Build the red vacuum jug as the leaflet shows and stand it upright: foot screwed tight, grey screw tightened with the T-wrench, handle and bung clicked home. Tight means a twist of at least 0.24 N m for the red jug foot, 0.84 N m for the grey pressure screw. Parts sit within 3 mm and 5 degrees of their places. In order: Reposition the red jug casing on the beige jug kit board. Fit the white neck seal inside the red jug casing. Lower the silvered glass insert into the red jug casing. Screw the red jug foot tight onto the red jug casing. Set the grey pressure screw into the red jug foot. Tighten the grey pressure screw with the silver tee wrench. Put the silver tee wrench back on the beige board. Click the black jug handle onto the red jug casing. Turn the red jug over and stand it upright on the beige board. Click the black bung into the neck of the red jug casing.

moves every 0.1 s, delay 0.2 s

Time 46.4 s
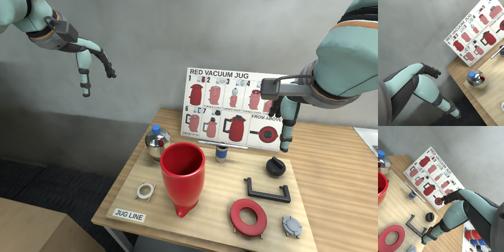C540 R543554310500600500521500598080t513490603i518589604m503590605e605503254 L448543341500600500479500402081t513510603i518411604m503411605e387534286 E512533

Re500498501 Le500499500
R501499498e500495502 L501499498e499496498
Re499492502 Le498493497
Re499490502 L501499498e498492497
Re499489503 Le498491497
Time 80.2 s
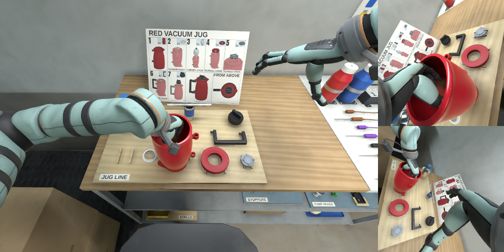C553 R552559318500600500430500571080t513468589i518610589m503611591e628536264 L489603315488599491450487414034t513493605i513430605m505463563e409569298 E500548

L500462499t500500499i500499500m500500501e502472506
L499467498t500499500i500498500
L499475499t500501500
L499484499
L499493499
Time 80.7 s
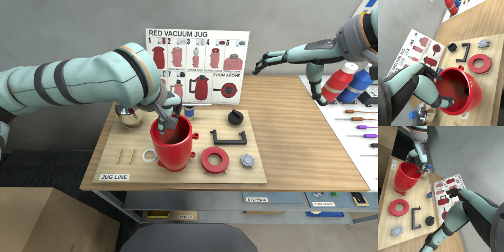C553 R552559318500600500430500571080t513468589i518610589m503611591e628536264 L489582315488599491450487414031t513491604i513431605m505463562e410550302 E500548

hold
hold
hold
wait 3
L488498501501499499500t500498500i500502500
L474498505502499498500t500495500i500505500m500500498
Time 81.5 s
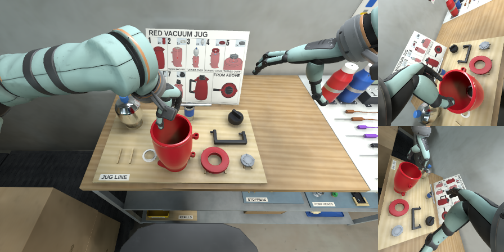C553 R552559318500600500430500571080t513468589i518610589m503611591e628536264 L489579315488599491450486414032t513491604i513430605m505463563e410549302 E500548

L462500508502498497500t500498500i500501500m501500500e464515477
L456504509503497496500t500495500i500504500m500500499e460520470
L461519507503497497500t500501500i500499500m500500501e466528469
L471535505503497498500t500501500e476537471
L484545503502498498500
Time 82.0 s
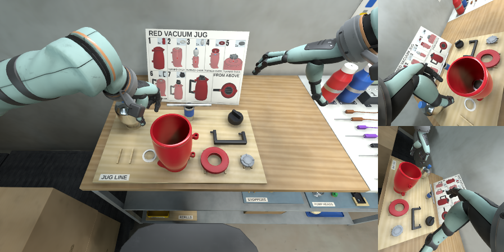C553 R552559318500600500430500571080t513468589i518610589m503611591e628536264 L475580319493600494453492412027t513488605i513434605m506463562e395555292 E500548

L495550501502499498500
L499552500502499499500
L499552499502498499500
L498548499502498498500
L498544499502499498500
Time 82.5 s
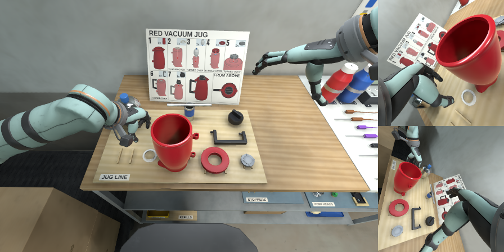C553 R552559318500600500430500571080t513468589i518610589m503611591e628536264 L466605321497600498455497411028t513488605i513433605m505463562e388576279 E500548

L499535499
L500524499
L500511499501499499500
L500502499
L501499499500500500500
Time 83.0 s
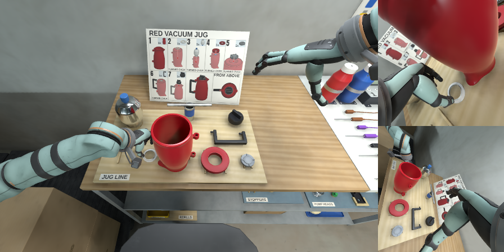C553 R552559318500600500430500571080t513468589i518610589m503611591e628536264 L466627322499600500457499410028t513488605i513433605m505463562e389590269 E500548

hold
hold
hold
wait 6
L500502499
L500506499
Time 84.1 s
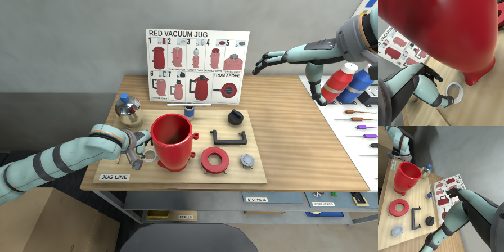C553 R552559318500600500430500571080t513468589i518610589m503611591e628536264 L466628322500600500458500409028t513488605i513433605m505463562e389590268 E500548

L500508499
L500508499
L500507499
L499507499
L499507499
